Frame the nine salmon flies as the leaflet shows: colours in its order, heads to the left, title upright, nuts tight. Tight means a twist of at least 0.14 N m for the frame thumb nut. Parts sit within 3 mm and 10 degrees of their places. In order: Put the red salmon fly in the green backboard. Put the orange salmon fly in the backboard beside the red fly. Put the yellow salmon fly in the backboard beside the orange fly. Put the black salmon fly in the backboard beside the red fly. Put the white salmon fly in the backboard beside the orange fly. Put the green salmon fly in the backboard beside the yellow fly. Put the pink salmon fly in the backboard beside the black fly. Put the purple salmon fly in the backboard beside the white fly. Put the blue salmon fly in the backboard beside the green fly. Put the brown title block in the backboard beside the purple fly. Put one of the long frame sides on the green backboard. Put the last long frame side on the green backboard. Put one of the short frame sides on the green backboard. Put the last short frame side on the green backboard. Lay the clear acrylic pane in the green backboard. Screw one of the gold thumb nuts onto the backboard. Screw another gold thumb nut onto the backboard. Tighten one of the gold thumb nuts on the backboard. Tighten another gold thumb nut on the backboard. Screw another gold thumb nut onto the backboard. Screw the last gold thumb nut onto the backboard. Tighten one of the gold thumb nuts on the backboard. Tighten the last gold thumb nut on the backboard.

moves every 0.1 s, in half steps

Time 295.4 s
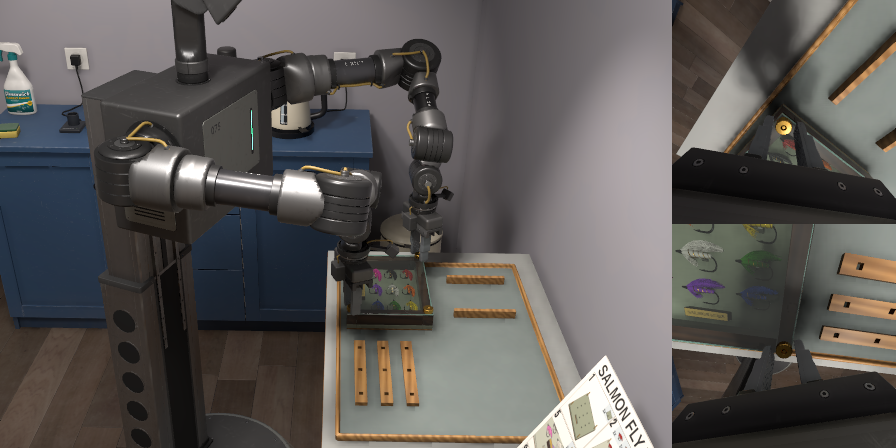C529 R513744596500600500537500407029e505651541 L554745654500600500546500411029e550640703

hold
hold
R500500500500474500500 L500500500500472500500
R500500500500426500500 L500500500500424500500
R500500500500386500500e503470510 L500500500498384501500
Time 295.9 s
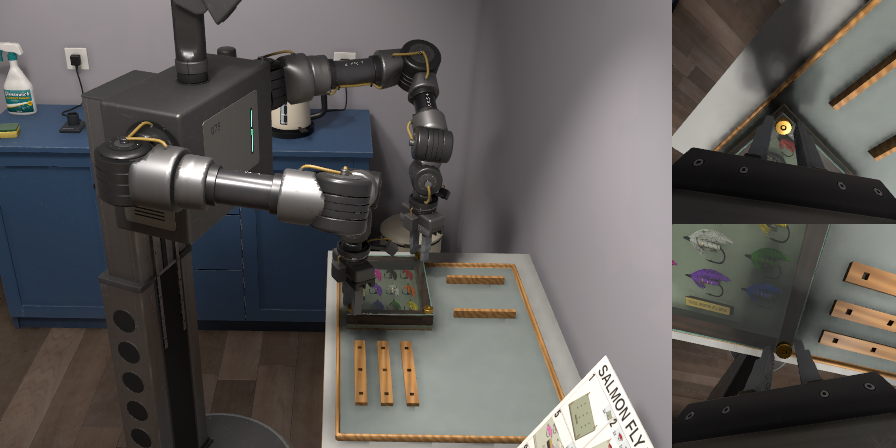C529 R513745596500600500555500416029e505651542 L554745654500600500564500423029e550641703

R500500500500370500500 L498500501498370501500
R500498500500366500500 L498500501500366500500
R498498501500366500500e503466516 L500500500500368500500e500512506
R499500498500366500500 L500500500500368500500
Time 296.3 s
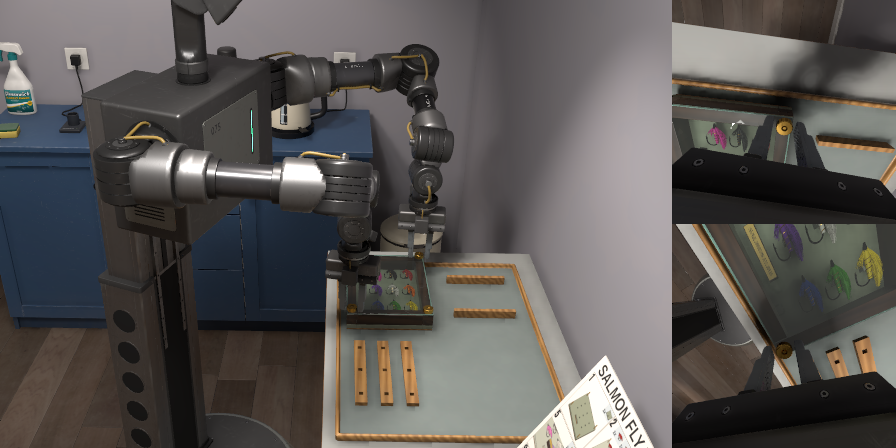C529 R513745597500600500599500490029e506644544 L554745654500600500600500501029e550644705

R499500498500366500500e502486506 L502498499500366500500
R499500498500368500500 L498500501500366500500
R500498500500366500500e500504497 L502500499500366500500e498510504
R500498500500368500500 L499500498500368500500
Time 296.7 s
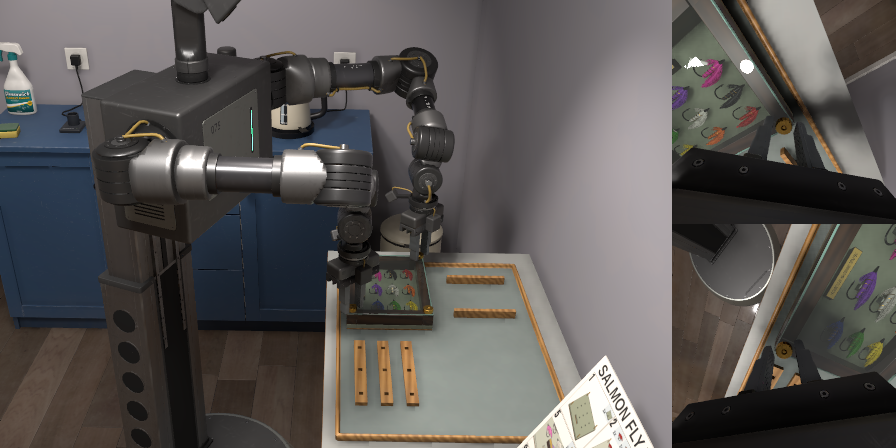C529 R513745596500600500577500564029e506641546 L554745654500600499570500572029e549646707

R500500500500368500500e502506496 L499500498501368502500
R502500499502368499500 L499500498500368500500
R500502500502368499500e500504494 L500500500500368500500e498508504
R500500500502368499500e500498497 L500500500500368500500
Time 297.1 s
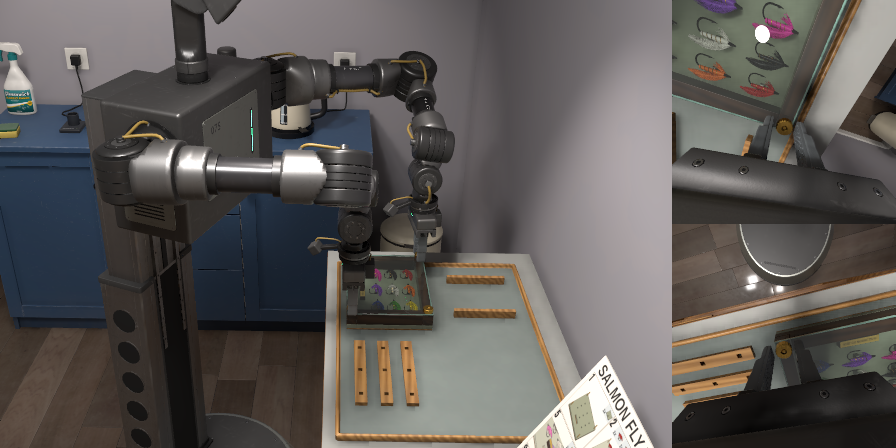C529 R513744596500600500488500599029e506641546 L554745654500600500477500597029e549649707

R498500501500366500500e502508496 L500498500500366500500
R499498498499366498500 L500500500500366500500
R500498500499368498500e502504499 L500498500500368500500
R500500500500366500500 L498502501498366501500
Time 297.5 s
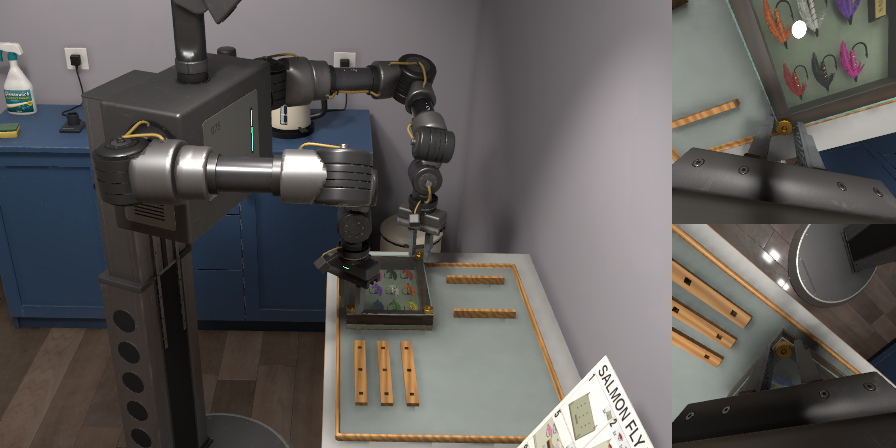C529 R513744596500600500421500561029e506641546 L554745654501600500415501552029e548651708

R500502500500368500500e500506497 L500500500498368501500e498504504
R502500499500366500500e502496499 L500500500500366500500
R499500498500368500500e500502497 L499498498501368502500
R499500498500394500471 L499500498501394502471e503492495
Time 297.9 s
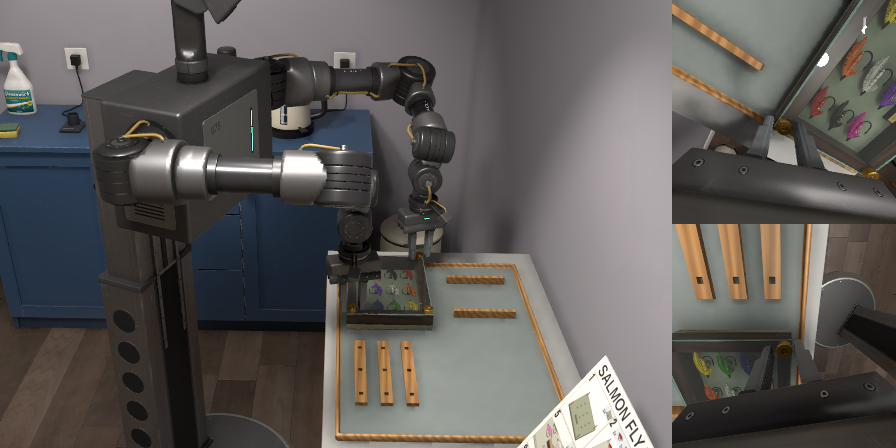C529 R513745596500600500406500466029e506642546 L554745654500600500410501456029e548652708

R497500500500442500500 L500500500500442500500
R498500501
R500498500
L500498500500500500500
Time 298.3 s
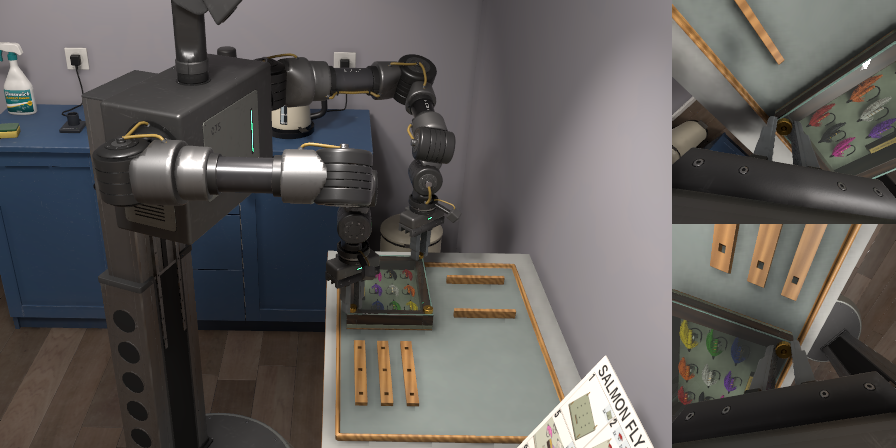C529 R513745596500600500418500443021e506641546 L554745654500600501425501434021e548650708

hold
R500498500500526500500 L500498500500526500500
R500498500500574500500 L500498500500576500500
R500498500500614500500 L500498500500614500500e502486499
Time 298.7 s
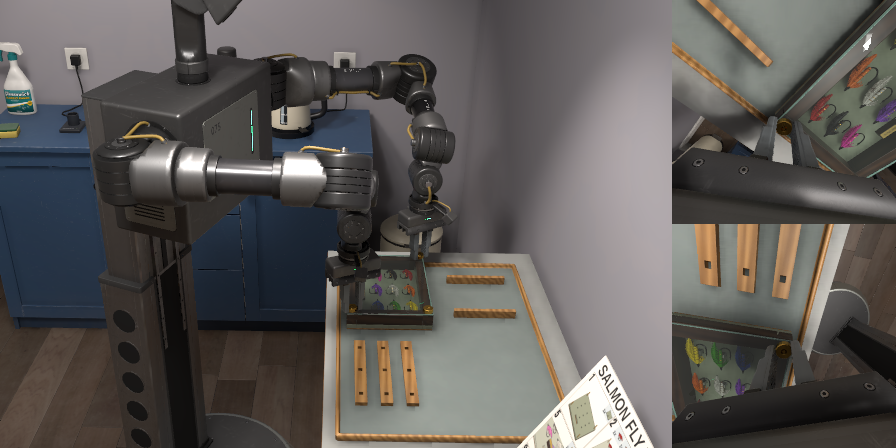C529 R513745596500600500404500470021e506643545 L554745654500600500408500460021e548650708

R500498500500632500500 L500498500500632500500
R500498500500632500500 L500498500500632500500
R500498500500634500500 L500498500500634500500
R498498501500632500500 L500498500500632500500e502486499
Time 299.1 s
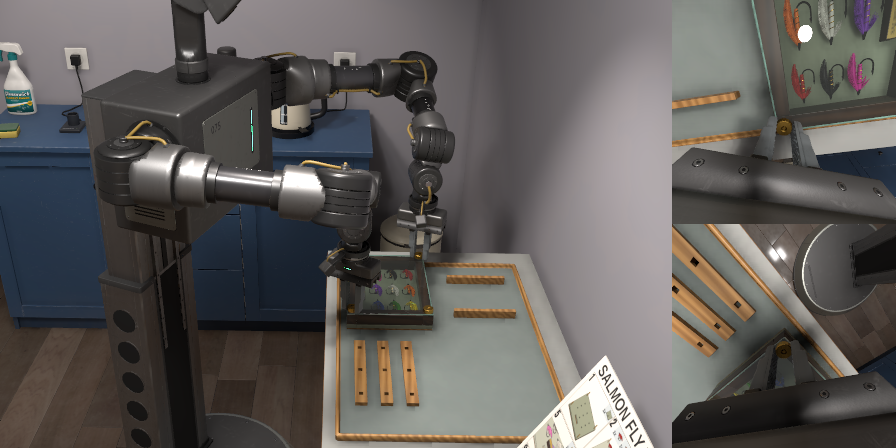C529 R513745596500600500417500556021e505649542 L554745654500600500412500547021e549648707

R498498501500632500500e499508496 L500498500500632500500
R498498501500632500500 L500498500499632498500e502484496
R499498498500634500500e501492502 L500498500499634498500
R499498498500634500500 L500498500499634498500
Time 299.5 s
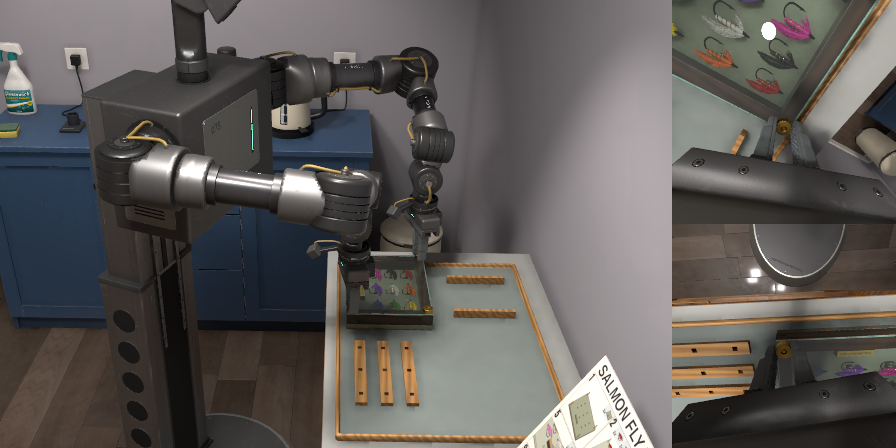C529 R513745596500600500492500600021e505651542 L554745654500600500481500598021e549646706

R500498500500632500500e500498500 L500498500499632498500e505486493
R500498500500632500500e500500500 L499498498499632498500
R500498500500634500500e500490500 L499498498499634498500
R498498501500634500500e500496500 L499498498499634498500
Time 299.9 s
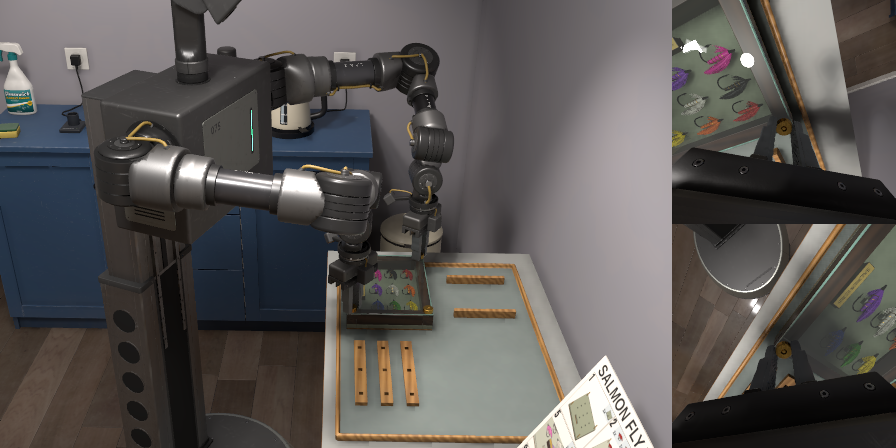C529 R513745596500600500573500568021e505651542 L554745654500600500565500576021e550643705

R498498501500632500500e500498500 L499498498500634500500
R498498501500632500500e500498500 L499498498500634500500
R498498501500632500500e499504498 L499498498500632500500e497500500
R500498500500632500500e500496500 L499498498499632498500
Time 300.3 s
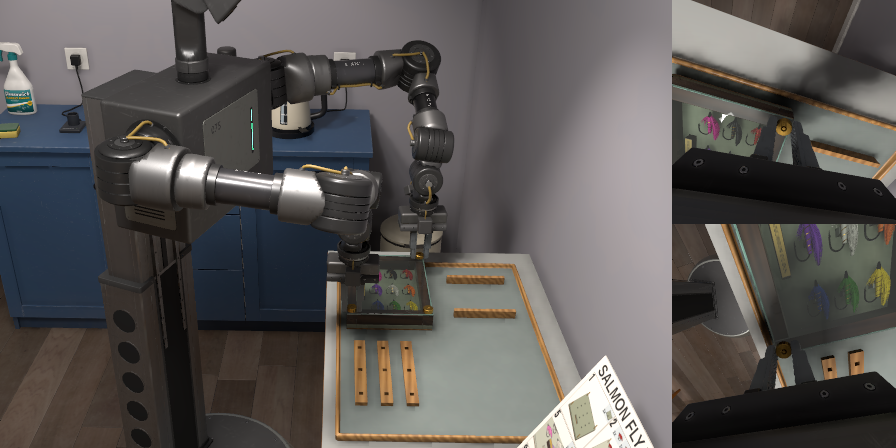C529 R513745596500600500600500497021e505651542 L554745654499600500600501508021e550641704

R500498500500634500500 L499498498499634498500
R500498500500634500500e500496500 L499498498499632498500
R500498500502634499500e501498502 L499500498500632500500
R500498500502606499500 L499500498500606500500
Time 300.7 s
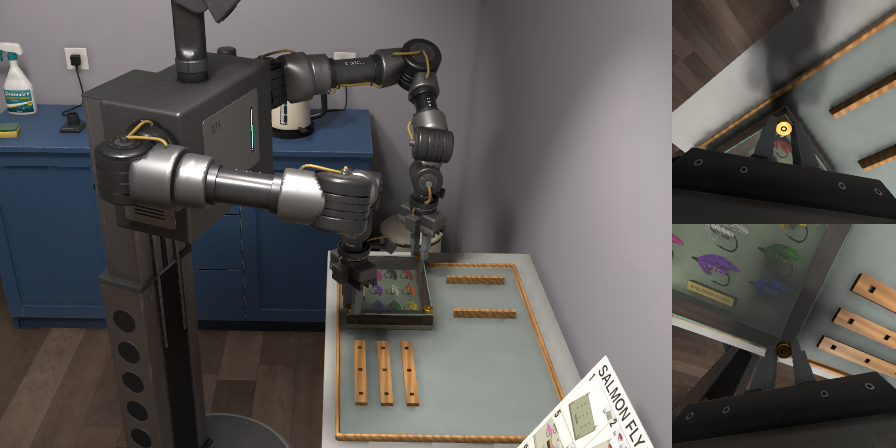C529 R513745596500600500551500414021e505651542 L554745654500600500560500420021e550640703

R500498500500558500500 L499498498500560500500
R500498500500520500500
hold
hold
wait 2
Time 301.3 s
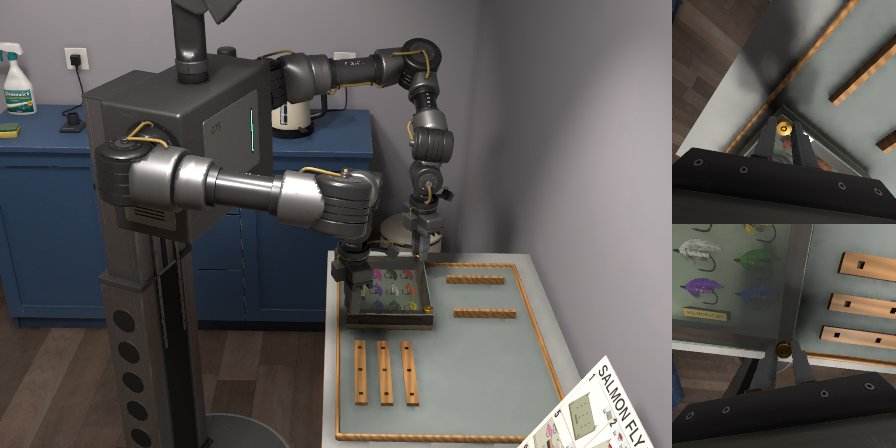C529 R513745596500600500537500407021e505652541 L554745654500600500547500412021e550639703

R500498500500500500510 L499498498500500500510
R500498500500500500508 L499498498500500500508
hold
L498500501
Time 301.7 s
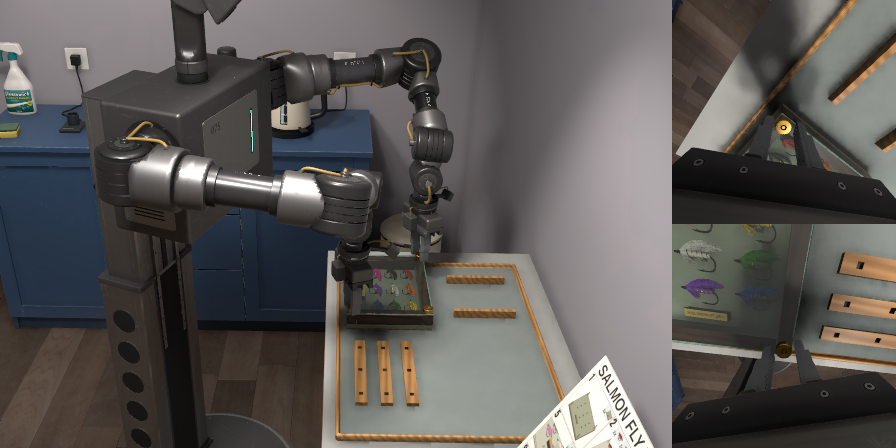C529 R513745596500600500537500407029e505652541 L554745654500600500547500412029e550639702

R500500500500474500500 L498500501500474500500
R500500500500428500500 L498500501500428500500
R498500501500390500500 L500500500500392500500
R497500500500378500500e502468509 L500500500500378500500
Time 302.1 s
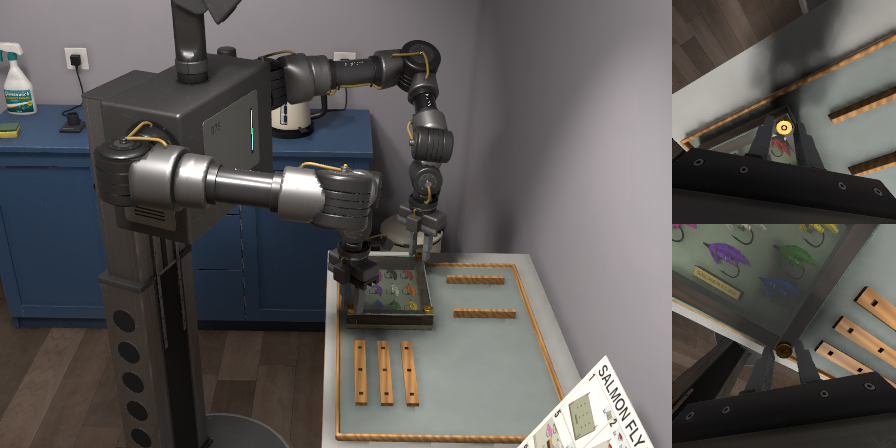C529 R513745596500600500577500437029e505650542 L554745654500600500583500445029e550641704

R500500500502376499500 L500500500500374500500
R502500499500374500500 L500500500500374500500
R499500498500374500500e503468513 L500502500500374500500
R500500500500374500500 L500500500500374500500
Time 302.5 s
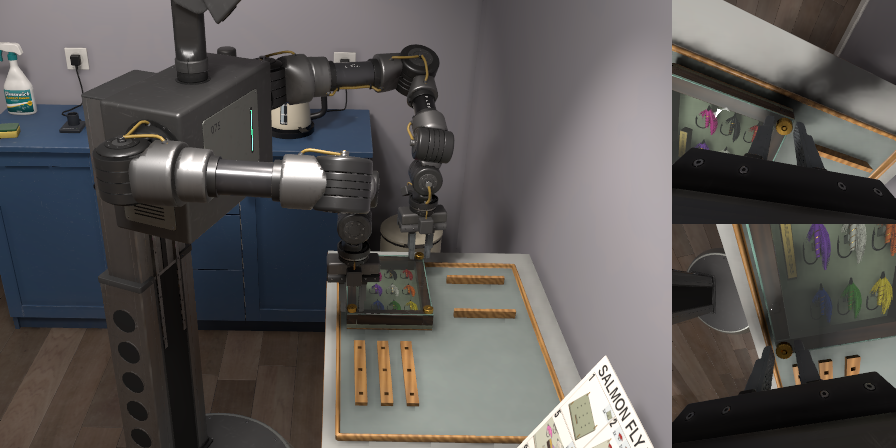C529 R513745596500600500600500506029e506644545 L554745654500600500599500516029e550644705

R500498500500374500500e501488504 L500498500500374500500e498508504
R500498500500374500500e502498499 L498500501500374500500
R499500498500374500500e500504497 L499498498500374500500
R499500498502374499500 L499500498498374501500
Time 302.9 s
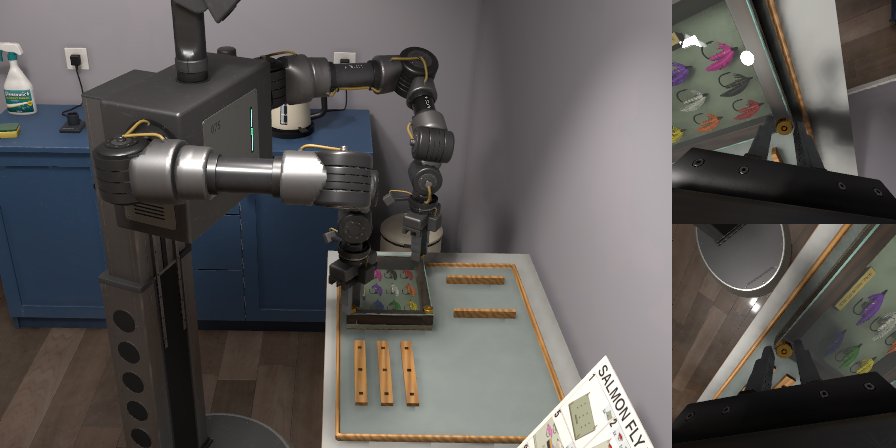C529 R513745596500600500562500579029e506642546 L554745654500600500553500585029e549646706

R498500501500374500500e503502497 L500500500498374501500
R500498500500374500500 L500500500500374500500
R500500500500374500500e500508497 L500500500500374500500e500506500
R502500499502374499500 L499500498501374502500
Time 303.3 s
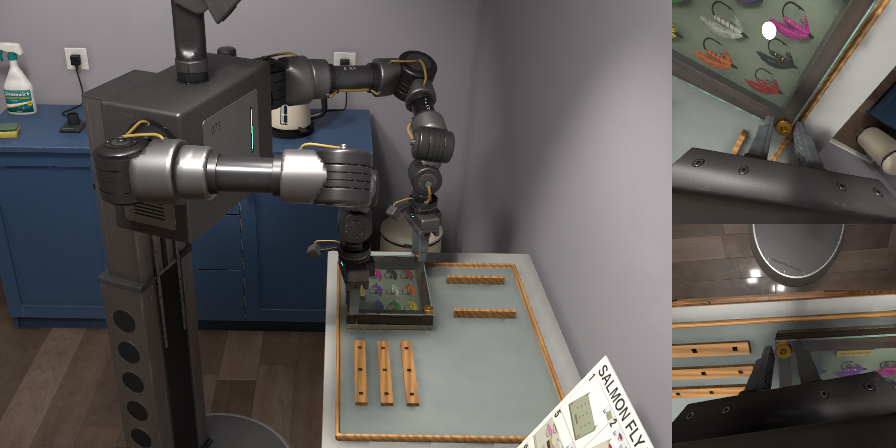C529 R513745596500600500471500596029e506641546 L554745654500600499461501592029e549648707

R499500498500374500500e500506497 L500500500500372500500
R500500500500372500500 L499498498500372500500
R498500501500372500500e500506497 L500500500500372500500
R500500500500374500500 L500500500498374501500
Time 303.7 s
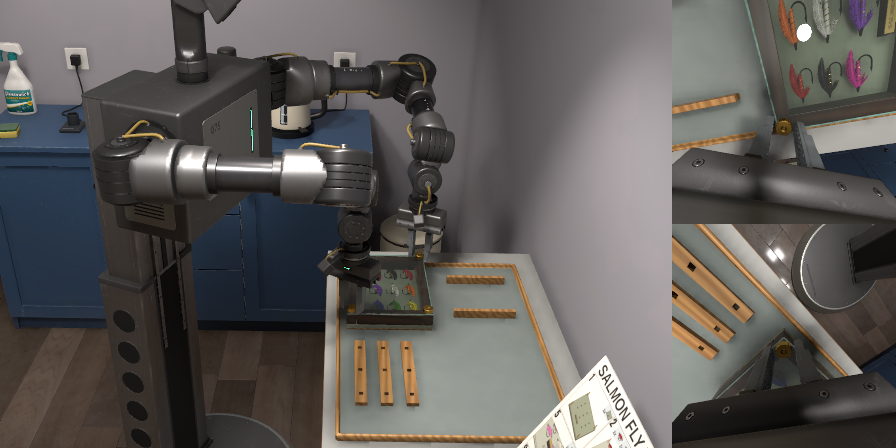C529 R513745597500600500409500541029e506641546 L554745654501600500405501531029e548650708

R499500498500374500500e500508494 L500500500501374502500e500506500
R502498499500374500500 L500498500501374502500
R500500500500374500500e502506496 L500500500500374500500
R500500500500374500500e500500500 L500500500500374500500e498504504
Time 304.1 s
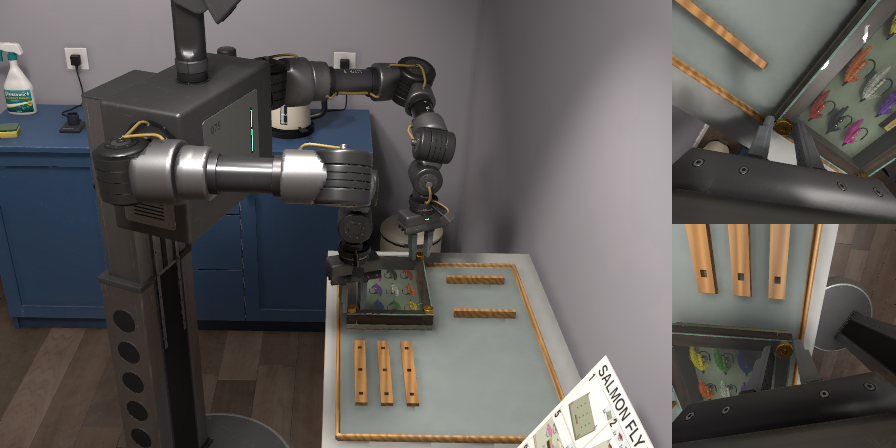C529 R513745596500600500409500459029e506641546 L554745654500600500414501449029e548652708

R498500501500374500500 L498500501500376500500e502492499
R500500500500374500500 L500500500500374500500
R499500498500398500471 L499500498500398500471e500498503
R499500498500446500500 L499500498498444501500
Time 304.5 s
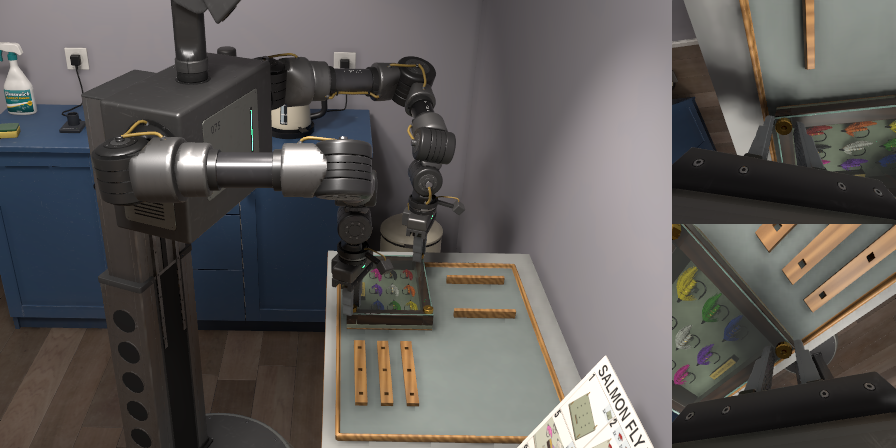C529 R513745596500600500461500408029e506639548 L554745654500600501472501404023e548652708

R500498500500482500500
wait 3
L499498498500500500500
hold
hold
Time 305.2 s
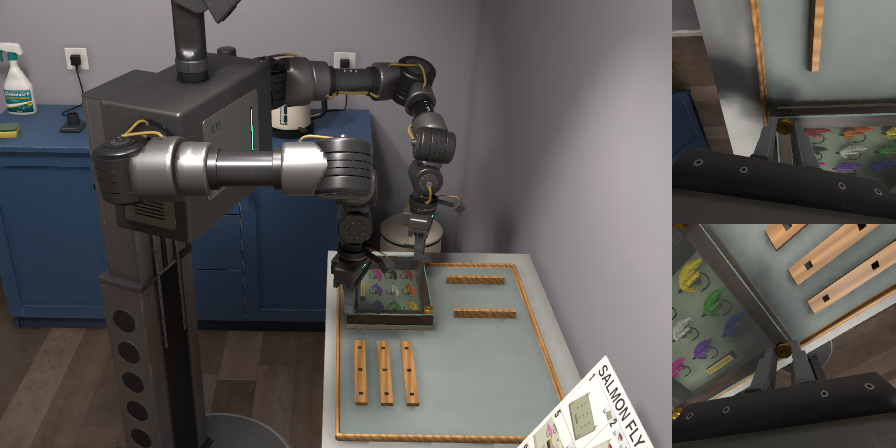C529 R513745596500600500464500407021e506638548 L554745654500600500474500403021e548652708

R500500500500548500500 L499498498500548500500
R500500500500596500500 L499500498500596500500
R500500500500628500500 L499498498500628500500e503486495
R500500500500630500500 L499498498500630500500
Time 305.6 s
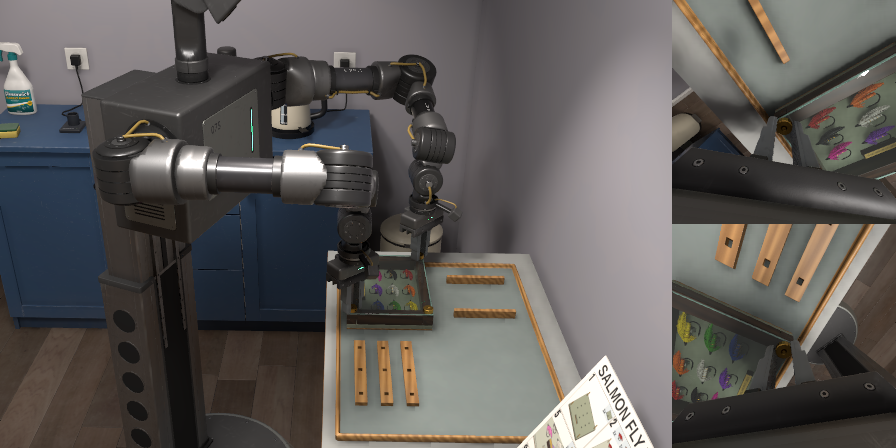C529 R513745596500600500416500445021e506642546 L554745654500600500423500436021e548651708

R500500500500628500500 L499498498500628500500
R500500500500628500500 L499498498499628498500e502488496
R500500500502628499500 L499498498499628498500
R500498500502630499500 L499498498499630498500
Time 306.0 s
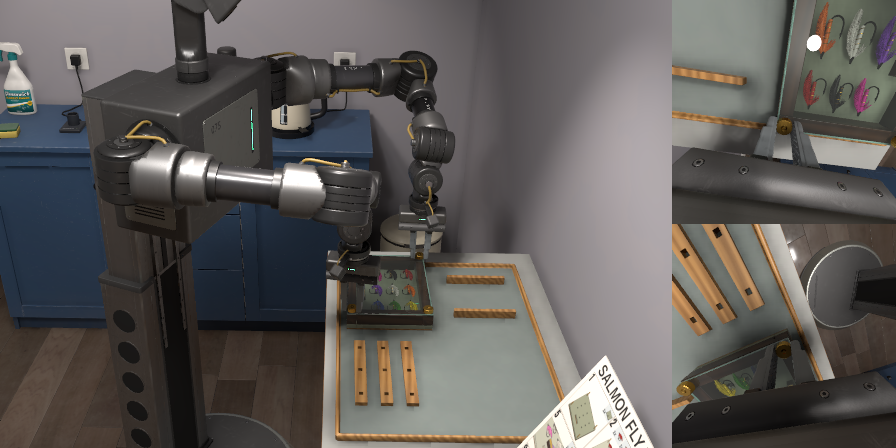C529 R513745596500600500404500528021e505648543 L554745654500600500401500517021e549648707

R500498500500628500500e497524490 L499498498502628499500
R499498498500628500500e500506500 L499498498502630499500
R497498500500628500500e500502500 L499498498499628498500e503484495
R497498500500630500500e501492502 L499498498499630498500
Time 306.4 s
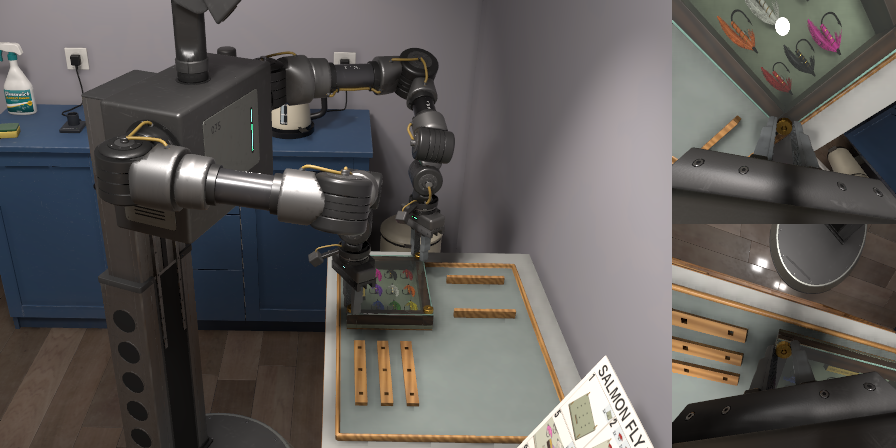C529 R513745596500600500460500592021e505651542 L554745654500600500450500586021e549646706

R498498501500630500500e500500500 L499498498500630500500
R498498501500628500500e500492500 L499498498500630500500
R498498501500628500500e500498500 L499498498500628500500
R498498501500628500500e500498500 L499498498499628498500
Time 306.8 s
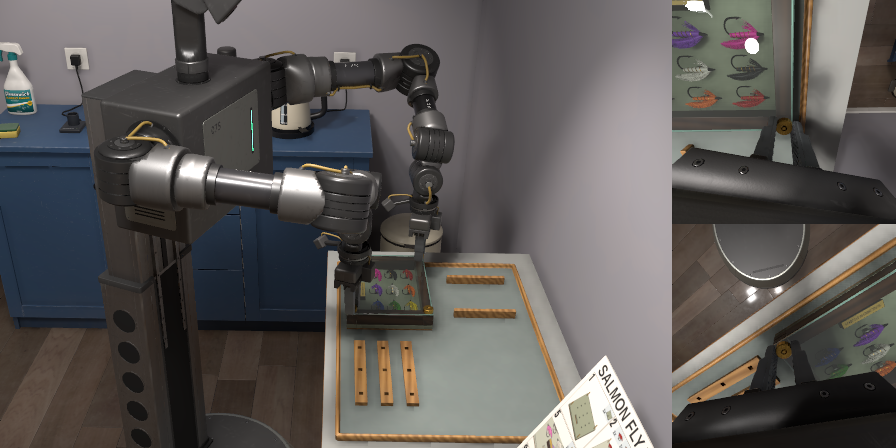C529 R513745596500600500544500590021e505651542 L554745654500600500534500594021e550643705

R498498501500628500500e500498500 L499498498499628498500
R498498501500630500500 L497498500500630500500
R500498500500630500500e500496500 L497498500500630500500
R500500500500626500500 L497498500500622500500e500502503
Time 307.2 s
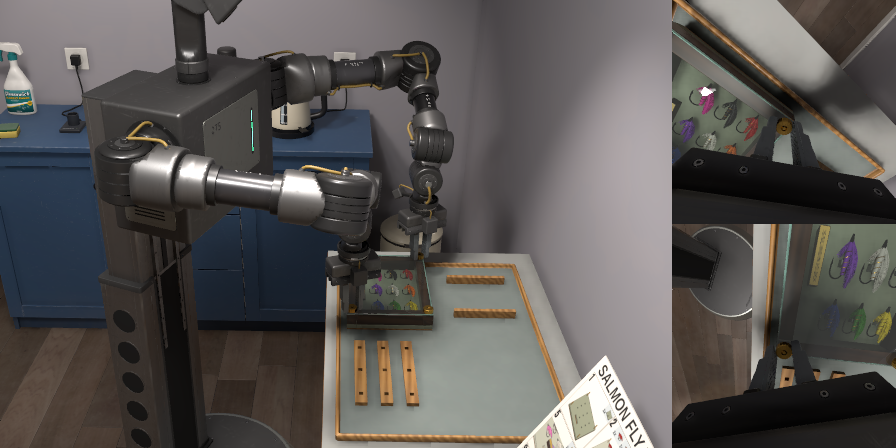C529 R513745596500600500597500526022e505651542 L554745654500600500594500535021e550641704

R499500498500598500500 L497498500500594500500
R500500500500566500500e499506496 L497498500500564500500
R499500498500544500500e501492502 L499498498500544500500
R499500498500538500500e502484506 L499498498500538500500
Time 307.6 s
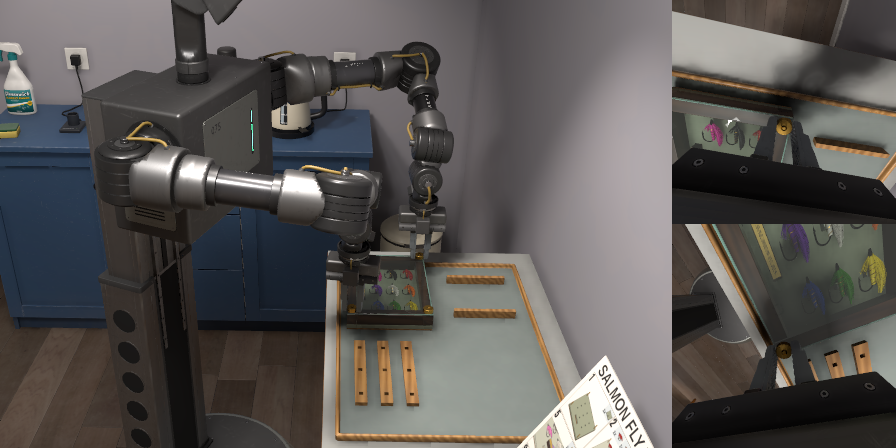C529 R513745596500600500598500482021e505651542 L554745654500600500600500493021e550642704

R499500498500536500500 L499498498500536500500
R499500498500534500500 L498498501500536500500
R498500501500534500500 L498498501500534500500
R498500501500534500500 L498498501500534500500
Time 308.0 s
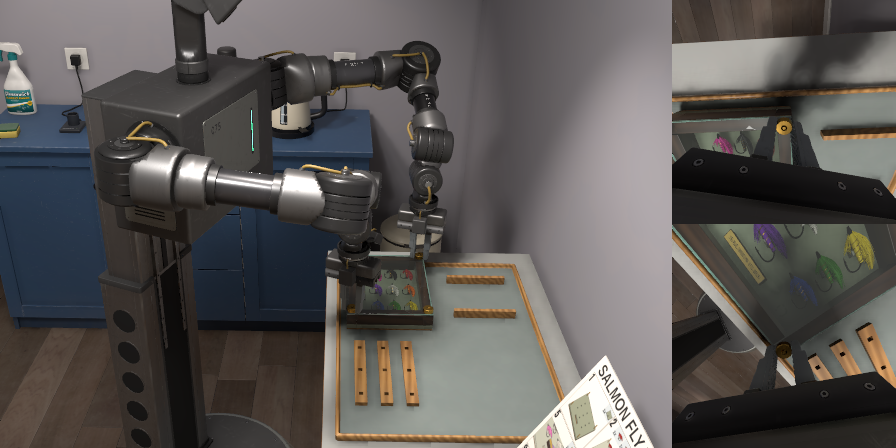C529 R513745596500600500593500463021e505651542 L554745654500600500596500473021e550641704

R500500500500534500500 L500498500500534500500
R499500498500532500500 L500498500500532500500
R499500498500530500500e499500496 L499498498500530500500
R498500501500528500500e501490504 L499498498500530500500
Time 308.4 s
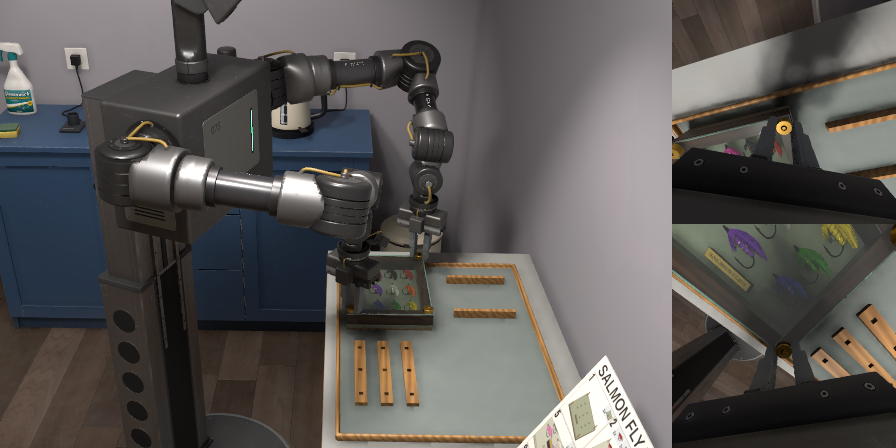C529 R513745596500600500581500442021e505652541 L554745654500600500587500451021e550641704

R498500501500528500500e502480506 L500498500500528500500
R498500501500528500500 L498498501500528500500
R500500500500526500500 L500498500500526500500
R498498501500524500500 L500498500500524500500
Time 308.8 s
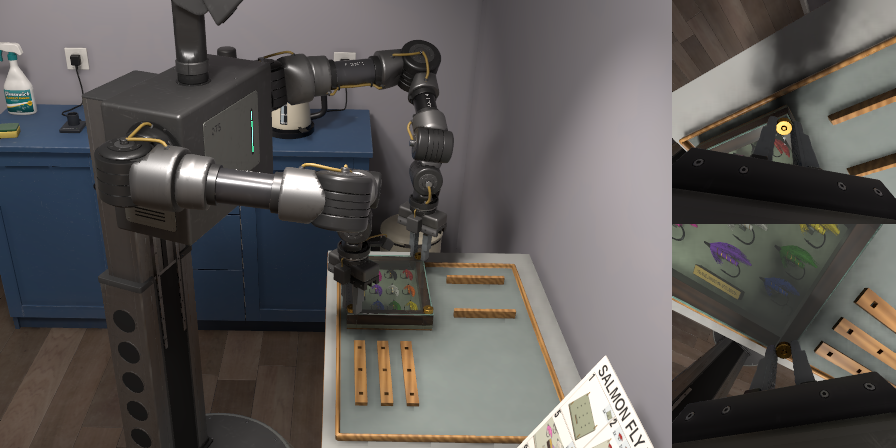C529 R513745596500600500571500430021e505650542 L554745654500600500578500438021e550641703

R498500501500524500500 L499498498500524500500e500504503
R497500500500524500500 L499498498500524500500e498516507
R497500500500522500500 L500498500500522500500
R497500500500522500500 L498498501500520500500
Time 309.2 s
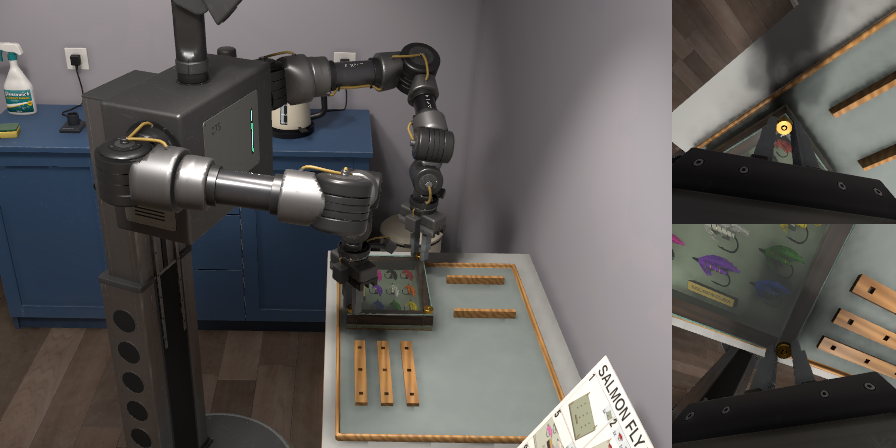C529 R513745596500600500558500419021e505651542 L554745654499600500567500426020e550642704

R498500501500520500500 L498500501500520500500
R498500501500520500500 L498500501502520499500
R500500500500518500500 L498500501500518500500
R500500500500518500500 L497500500500518500500
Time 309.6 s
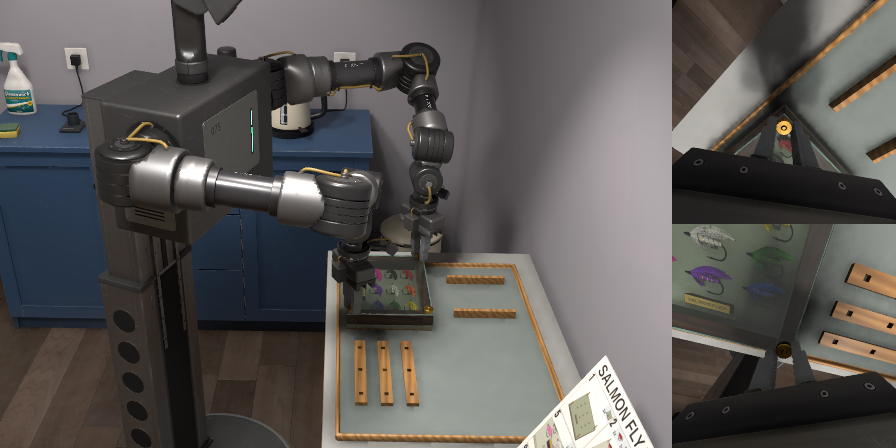C529 R513745596500600500549500413021e505652542 L554745654500600500559500419020e550642704

R500500500500516500500 L498500501500516500500
R500500500500516500500 L498500501500516500500
R497500500502514499500 L498500501500514500500
R498500501502514499500 L498498501500512500500
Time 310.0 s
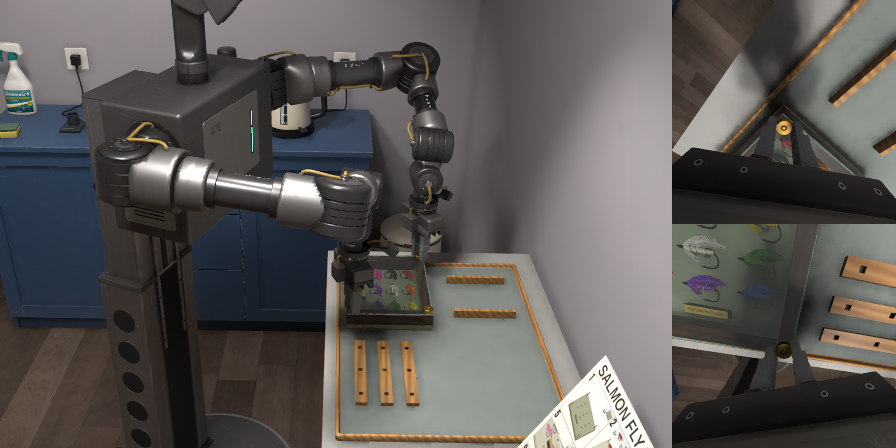C529 R513745596500600500540500408021e505653541 L554745654500600500549500413021e550642704

L498498501500508500500
hold
hold
R500498500500502500510 L497500500500502500510
